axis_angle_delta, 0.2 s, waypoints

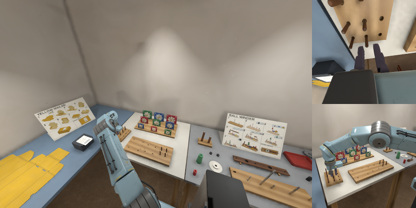R 583 -456 84, 0 0 -100, -100 0 0, 21. Base. Camera -29 99 816, 30 -82 -50, -94 -34 0

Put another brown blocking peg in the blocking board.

position: -0.2 0.0 -1.8; rotation: -0.90 -0.25 0.37 0.1
base: 0.0 0.0 0.0
